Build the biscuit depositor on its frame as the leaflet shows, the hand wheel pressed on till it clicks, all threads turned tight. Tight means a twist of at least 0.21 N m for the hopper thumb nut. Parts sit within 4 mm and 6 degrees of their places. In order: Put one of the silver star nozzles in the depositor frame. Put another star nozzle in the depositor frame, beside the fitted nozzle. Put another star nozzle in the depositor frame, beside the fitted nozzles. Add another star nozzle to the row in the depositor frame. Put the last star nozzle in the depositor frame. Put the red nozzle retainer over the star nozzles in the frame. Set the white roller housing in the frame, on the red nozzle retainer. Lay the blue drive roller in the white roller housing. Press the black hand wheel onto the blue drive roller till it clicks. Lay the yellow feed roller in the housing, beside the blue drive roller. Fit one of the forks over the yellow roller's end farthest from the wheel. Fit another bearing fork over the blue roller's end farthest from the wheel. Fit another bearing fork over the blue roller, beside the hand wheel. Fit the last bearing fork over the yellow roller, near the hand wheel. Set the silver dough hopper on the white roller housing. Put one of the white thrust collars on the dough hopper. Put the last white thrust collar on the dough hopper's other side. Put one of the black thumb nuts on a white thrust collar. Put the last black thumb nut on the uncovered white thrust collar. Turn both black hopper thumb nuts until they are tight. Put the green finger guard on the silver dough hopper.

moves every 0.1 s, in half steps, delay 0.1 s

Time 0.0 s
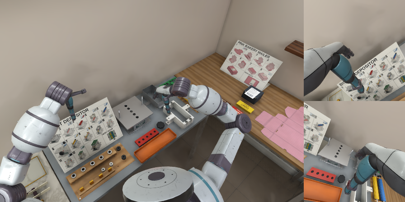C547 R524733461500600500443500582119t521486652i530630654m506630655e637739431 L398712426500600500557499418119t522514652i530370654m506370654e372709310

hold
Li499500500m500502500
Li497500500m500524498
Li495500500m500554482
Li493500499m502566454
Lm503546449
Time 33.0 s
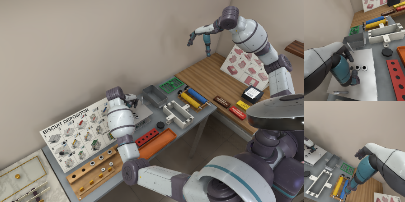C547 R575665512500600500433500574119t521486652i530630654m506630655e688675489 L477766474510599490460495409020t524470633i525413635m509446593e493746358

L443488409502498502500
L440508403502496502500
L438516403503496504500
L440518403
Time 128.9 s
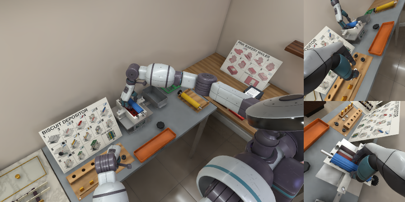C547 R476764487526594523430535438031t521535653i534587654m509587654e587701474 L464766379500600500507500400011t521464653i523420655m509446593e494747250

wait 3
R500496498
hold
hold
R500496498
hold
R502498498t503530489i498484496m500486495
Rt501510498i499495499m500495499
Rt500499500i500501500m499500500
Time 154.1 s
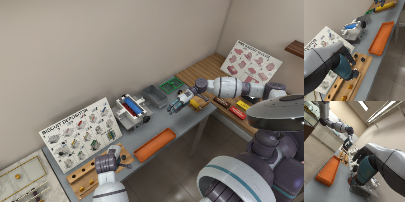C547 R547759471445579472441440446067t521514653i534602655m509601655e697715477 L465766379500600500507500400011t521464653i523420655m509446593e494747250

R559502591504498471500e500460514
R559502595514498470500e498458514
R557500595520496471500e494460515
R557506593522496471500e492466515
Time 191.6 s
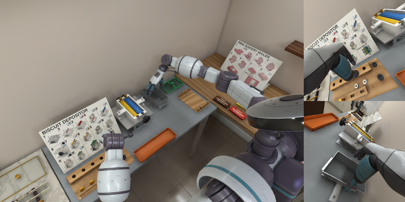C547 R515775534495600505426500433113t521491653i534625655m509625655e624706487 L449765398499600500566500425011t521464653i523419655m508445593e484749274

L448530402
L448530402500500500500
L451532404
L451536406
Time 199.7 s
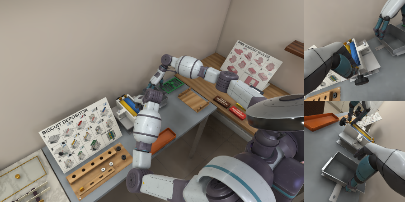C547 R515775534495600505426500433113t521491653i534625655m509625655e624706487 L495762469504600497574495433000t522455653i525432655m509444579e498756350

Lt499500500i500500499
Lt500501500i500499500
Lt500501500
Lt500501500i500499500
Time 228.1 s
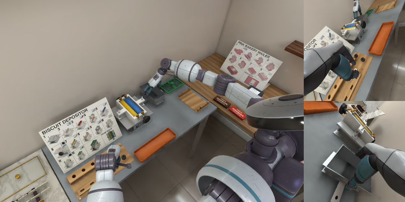C547 R510779540487598515425500434108t521495654i534625655m509621654e623707487 L464766379500600500507500400011t522464653i523419655m509446592e483726242

R501382496e521448519
R497384496e514450516
R490392487e508454513
R482394474e505456509
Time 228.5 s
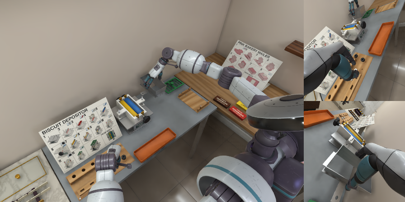C547 R510757539487598515425500434108t521495654i534625655m509621654e627699490 L465766379500600500507500400011t522464653i523419655m509446592e483726242

R469402454e499460506
R461416437e495468505
R453436424e488478502
R446448417e482482498
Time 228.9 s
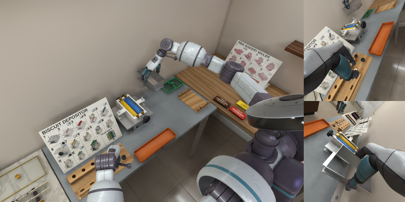C547 R505737530487598515425500434108t521495654i534625655m509621654e627691491 L465766379500600500507500400011t522464653i523419655m509446592e483726243

R441456411e475484497
R441462411e471486496
R441464411e467488494
R441458409e463484493
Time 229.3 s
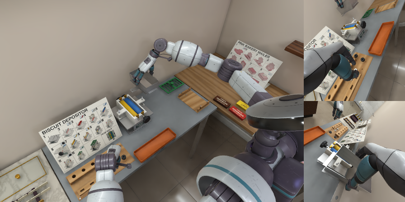C547 R493728512487598515425501434108t521495654i534625655m509621654e622687491 L464766379500600500507500400011t522464653i523419655m509446592e483726243

R441458409e460482489
R443470411e458486488
R449504420e464502487
R459542435e472522488
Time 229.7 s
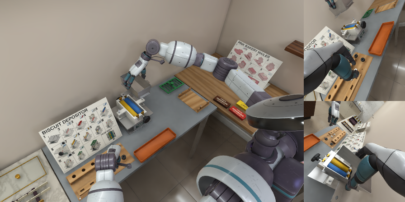C547 R480720492487598515425500434108t521495654i534625655m509621654e613683489 L464766379500600500507500400011t522464653i523419655m509446592e483726243

R477574465e487538492
R492584489e501544494
R502574502e508538497
R502548500e506526497
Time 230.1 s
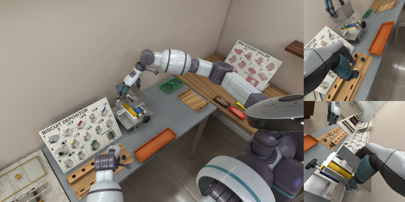C547 R474736483487598514425500434108t521495654i534625655m509621654e610692487 L464766379500600500507500400011t522464653i523419655m509446592e483726243

R502520500e504512497
Re502504500
hold
hold
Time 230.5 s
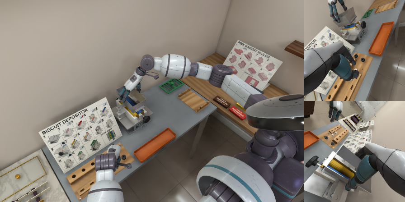C547 R474740483487598514425500434108t521495654i534625655m509621654e610694486 L464766379500600500507500400011t522464653i523419655m509446592e483726243

hold
hold
hold
hold
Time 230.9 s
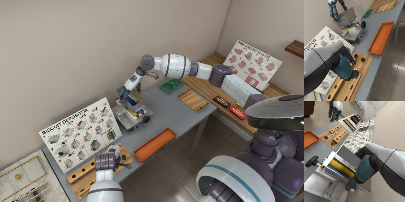C547 R474740484487598514425500434108t521495654i534625655m509621654e610694486 L464766379500600500507500400011t522464653i523419655m509446592e483726243

hold
R500502500498500500500
R500506498
R500508498498500500500
R500504498
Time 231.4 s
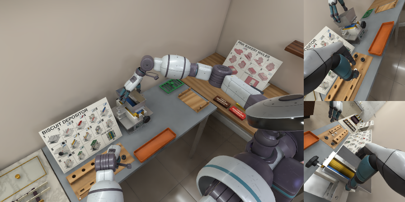C547 R474742483487598513425499434108t521495654i534625655m509621654e610695486 L464766379500600500507500400011t522464653i523419655m509446592e483726242

R500504500
R502504500
R502506500
R500506500t501543501m500477499
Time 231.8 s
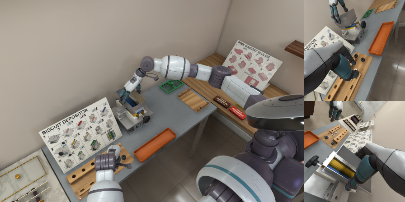C547 R474743483487598513425499434108t521495654i534625655m509621654e610696486 L464766379500600500507500400011t522464653i523419655m509446592e483726242

R500506500
R500506498
hold
hold
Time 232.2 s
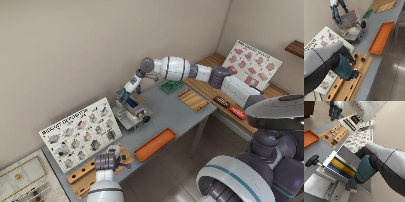C547 R474745483487598513425499434107t521495654i534625655m509621655e610697486 L464766379500600500507500400011t522464653i523419655m509446592e483726242

hold
R502502500
R504508497
R504508497
R502506498
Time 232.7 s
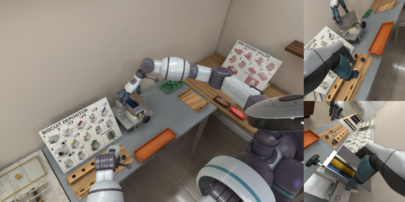C547 R474746483487598513425499434107t521495654i534625655m509621655e610697486 L464766379500600500507500400011t522464653i523419655m509446592e483726242

R500504500
R500504500
R498502500
R498502500t502542501i498476503
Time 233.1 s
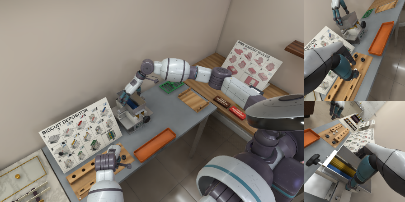C547 R474748483487598513425499434107t521495654i534625655m509621655e610698486 L464766379500600500507500400011t522464653i523419655m509446592e483726242

hold
R500498500
hold
Rt502543502i499480503
hold
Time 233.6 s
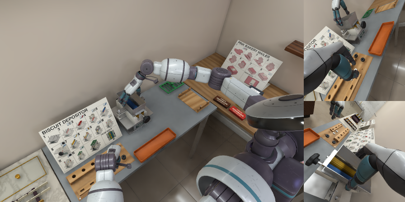C547 R474749483487598513425499434107t522494654i533623655m509620655e610699485 L464766379500600500507500400011t522464653i523419655m509446592e483726243

hold
hold
R500498498
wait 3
R502498500
R502500502502498500500
R502500502
R502500500
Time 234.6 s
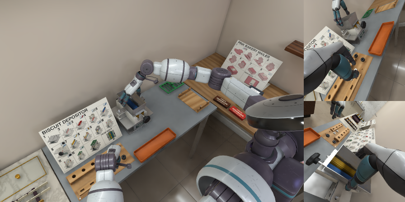C547 R474749483487598514426499433107t522494654i533623655m509620655e610699485 L464766379500600500507500400011t522464653i523419655m509446592e483726242

R500500498
R498500498e498494500
R498502498e500496500
R500504500e502500500
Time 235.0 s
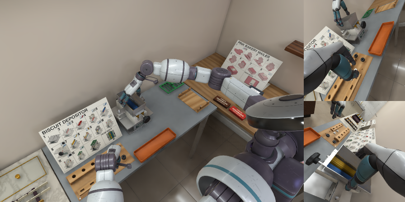C547 R474750483487598514426499433107t522494654i533623655m509620655e610699485 L465766379500600500507500400011t522464653i523419655m509446592e483726242

R502502500e502500500
Re502498500
hold
hold
hold
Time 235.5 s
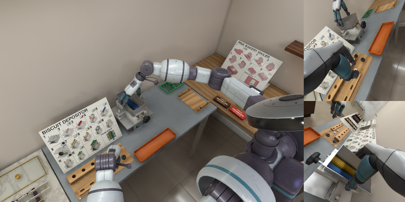C547 R474751483487598514426499433107t522494654i533623655m509620655e610699485 L464766379500600500507500400011t522464653i523419655m509446592e483726243

Lt499505501i499493501
Lt499520503i498477503
Rt501543502 Lt500536501i499462500
Lt501541498i500462496
Lt501530496i501475495
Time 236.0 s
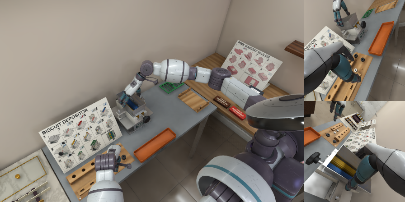C547 R474751483487598514426499433107t522494654i533623655m509620655e610699485 L464766379500600500507500400064t521499655i521382656m509446592e483726243

hold
hold
Li500499500
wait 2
R500500500t500532503i500485503m499483500 L498504502500486500500t500499501i500502501
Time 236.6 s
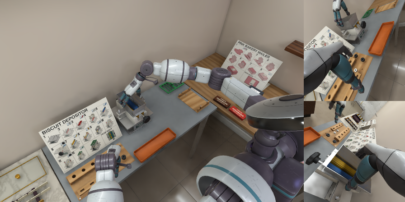C547 R474751483487598514426499433107t522494654i533623655m509620655e610699485 L464766379500600500507500400085t522514652i522370653m509446592e483726243

Rt500511502i500495501m500494500 L495510505500474500500t500495501i500505501
Rt500499500i500499500m500501500 L493512507500466500500t500492502i499508502
Ri500500501 L493512507500464500500t500489501i499509501
Rm500501500 L493512507500462502500t500489500i500510500
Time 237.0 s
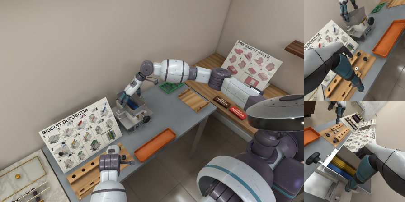C547 R474751483487598514426499433113t522490653i534626654m509621655e610699485 L463768380501600500529500404074t521507653i521379655m509446592e485731244

Rt500502500i500499500 L493512509500462502500t500492500i500510500
Rt500503501i499496501 L493512509500462502500i500510500
L493512509500462500500t500498499i500510500
Rt500505501i500497500 L493512509500462500500t500494500i500511494
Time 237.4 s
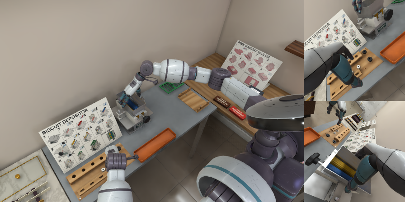C547 R473750483486598513426499433116t521488652i533628654m509622655e609699485 L461771382501600500552500415059t521498654i521391655m509446592e488738247

Rt501507502i500497500 L493512509500462502500t500491500i501510488
Rt500506502m500497500 L493512509498464502500t500491498i502509484
R503498504t500511503i500494502m500494500 L493510511498464502500t500491493i503508487
R503478504t500510503i500495502m500495500 L493510511498462502500t501491486i502509493
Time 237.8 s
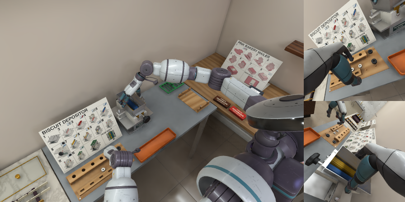C547 R474750483487598514426499433115t521488652i533627654m509620655e609699485 L460774383501600501576500435039t522486651i524407638m509446592e493750255

R506454503500502500500t500511503 L493512509498462500500t502490482i501504497
R524432499498508500500t500505501i500498500m500498500 L493512509498462500500t502491486i501503499
R548430495498514500500t500501500m500495500e556464525 L493512509498462502500t501491493i500504500
R576458492496522501500t500494498i501504498m500508500e587476529 L495512509498462502500t500498501i500501500
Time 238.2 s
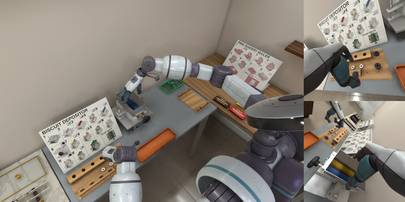C547 R477740483487598514423499436102t521496655i533620657m509618655e612695487 L458776385501600501590500456025t524475634i525412635m509446592e496756263

R595488489494528499500t500495499i501507498m500508500e609490528 L495510509498462502500t500501502i500502500m500500499
R605508488492530499500e616500523 L495512509498464500500t500504499m500500501
R603510488492532499500e615500517 L493514509498462500500t500499498
R601506488494532499500i500503499e612496509 L491512509498462500500t500495498
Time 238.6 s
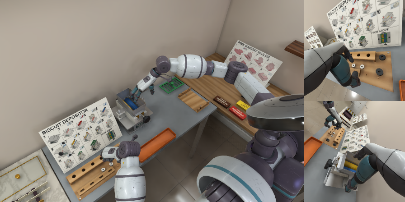C547 R500738480491599512410497456113t521491653i534623656m509625655e640692493 L456779387500600501599500486024t524475634i525415635m509446593e500765276

R603506488494530497500e609494503 L493514509498462500500t500495500
R603508488492530497500i500503499e609494499 L493512509498462502500t500499500
R599510488492530497500 L493512509498464500500t500499500i500503500m500500499
R582508491494524499500 L495510509498472500500i500501500m499500500
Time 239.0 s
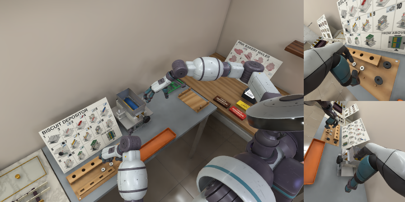C547 R522739477495599509402497478112t521491653i533622656m509625655e663691493 L455782389500600501599500514019t524471633i525416635m509446593e504770287

R559502492496518499500 L495506507498478500500
R550504493498516498500 L495506505498482500500t500498500i500499500e524520541
R550504493498516498500 L495508505498482500500i500499500e570548567
R568506493495518497500 L495514505498476500500t500499500e608564596
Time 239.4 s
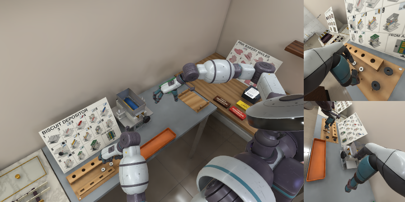C547 R533740476496600508401496490112t521491653i533622656m509625655e673690491 L453783390500600501596500527017t524469633i526416635m508446593e506773294

R585506490494524497500 L497522506498470500500e616556607
R598506491494528499500 L501532506496474503500e585536577
R601506488494530499500 L503540504496484503500e547518532
R599508486494530497500 L500534498
